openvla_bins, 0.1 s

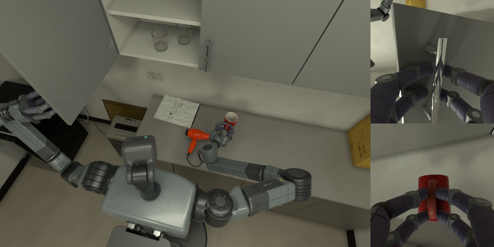R 258 26 1300, 50 -49 72, -85 -44 29, 8, tips 22 -14 175, 22 13 175, -22 15 175, -22 -13 176. L -525 -96 852, 96 -28 3, -26 -80 55, 11, tips 22 23 175, 22 -8 174, -22 -15 174, -22 13 174. Camera 2297, -2 -53 -85

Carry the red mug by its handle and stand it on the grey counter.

146 139 137 128 132 133 0 128 128 128 128 128 128 128 128 128 128 128 128 128 128 128 128 128 128 0 128 119 123 128 140 120 128 141 120 128 116 120
